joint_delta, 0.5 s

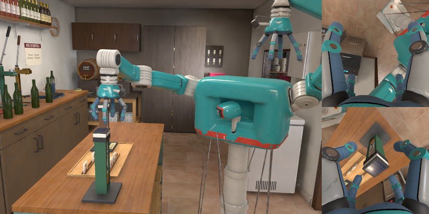R joints 93 41 -60 42 84 -108 79, 606 -301 336, 1 -1 -100, 52 -85 2, 83, tips 0 -48 123, 48 0 123, 0 48 123, -48 0 123. L joints 135 64 -75 92 -40 115 -20, 299 193 570, 0 0 -100, 0 -100 0, 126, tips 0 73 123, 73 0 123, 0 -73 123, -73 0 123. Torso joints 566. Base. Camera 1268 394 574, -80 -56 -20, -57 82 2

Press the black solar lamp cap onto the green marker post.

R519458498462490502506501t500501500i500500500m500500500r500500500 B500500500
